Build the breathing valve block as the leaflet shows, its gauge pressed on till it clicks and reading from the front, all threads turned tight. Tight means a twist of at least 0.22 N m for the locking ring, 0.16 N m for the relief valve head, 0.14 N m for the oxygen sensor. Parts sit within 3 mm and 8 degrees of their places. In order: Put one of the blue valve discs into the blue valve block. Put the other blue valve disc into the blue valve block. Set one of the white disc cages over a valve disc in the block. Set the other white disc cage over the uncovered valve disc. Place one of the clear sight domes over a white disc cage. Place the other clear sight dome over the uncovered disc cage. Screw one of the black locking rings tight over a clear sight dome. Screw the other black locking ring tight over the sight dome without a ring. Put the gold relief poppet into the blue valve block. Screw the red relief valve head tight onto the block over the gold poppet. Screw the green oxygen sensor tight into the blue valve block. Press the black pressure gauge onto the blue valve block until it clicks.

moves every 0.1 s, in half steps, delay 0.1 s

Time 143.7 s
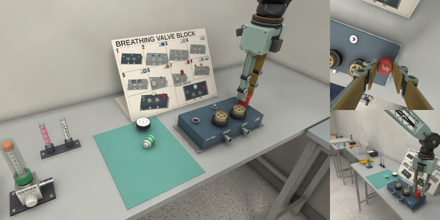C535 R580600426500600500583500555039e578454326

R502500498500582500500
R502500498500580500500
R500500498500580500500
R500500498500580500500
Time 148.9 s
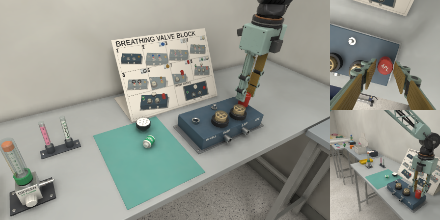C535 R581600426500600500578500563049e578454326

R500500500500502500488
hold
hold
R500500500500500500494
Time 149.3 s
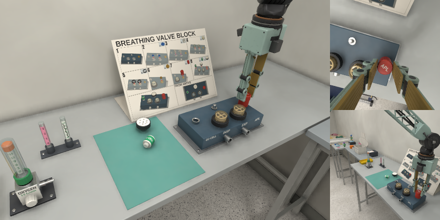C535 R581600426500600500578500562040e578454326

hold
hold
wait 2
R500500500500534500500
R500500500500568500500
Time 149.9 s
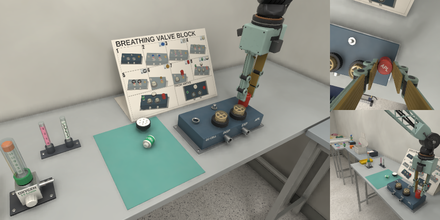C535 R581600426500600500584500554039e578454326

R500500500500578500500
R500500500500578500500
R500500500500578500500
R500500500500580500500
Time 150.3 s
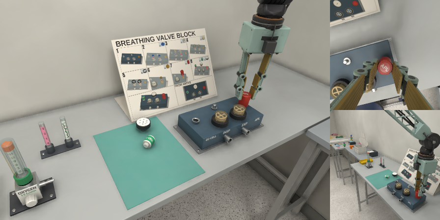C535 R581600426500600500600500497039e578454326

R500500500500580500500
R500500500500578500500
R500500500500578500500
R500500500500580500500
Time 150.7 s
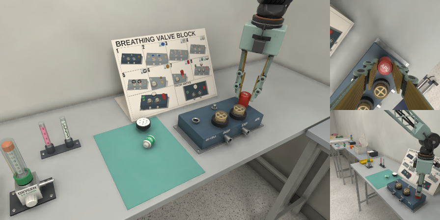C535 R581600426500600500580500440039e578453326

R500500500500580500500
R500500500500578500500
R500500500500578500500
R500500500500580500500
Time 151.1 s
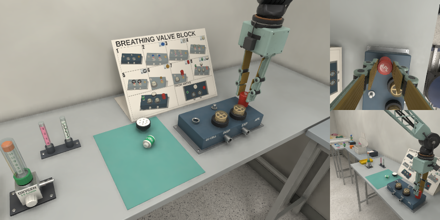C535 R581600426500600500532500405039e578453326

R500500500500578500500
R500500498500578500500
R500500498500580500500
R502500498500580500500
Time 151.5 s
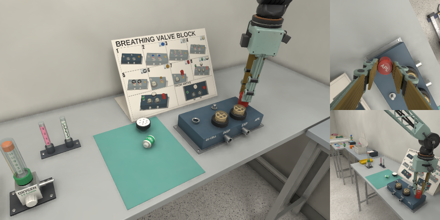C535 R580601426500600500472500404039e578453325

R502500498500576500500
R500500498500572500500
R500500498500566500500
R500500498500554500500
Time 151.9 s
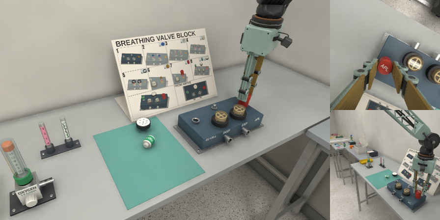C535 R581601426500600500427500432040e578454326

R500500498500542500500
R500500500500534500500
R500500500498526500500
R500500500500516500500
